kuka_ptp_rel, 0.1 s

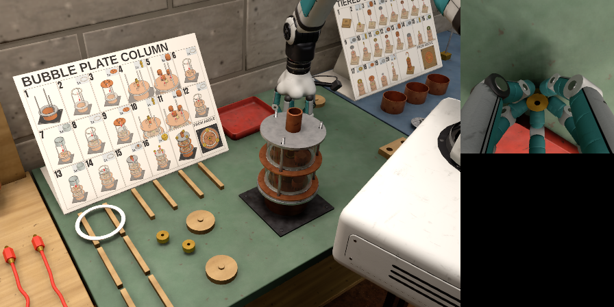R joints 35 63 80 0 37 -97, 556 -346 31, -1 1 -100, 47 88 0, 20, tips 0 -18 146, 18 -6 146, 11 15 147, -11 15 147, -17 -5 146. Torso joints 814. Base. Camera 38 544 679, 51 -62 -60, -77 -64 0

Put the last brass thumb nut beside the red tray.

PTP_REL {A1 -0.03, A2 0.59, A3 -0.48, A4 0.00, A5 -0.11, A6 0.03}
GRIP(5.9)
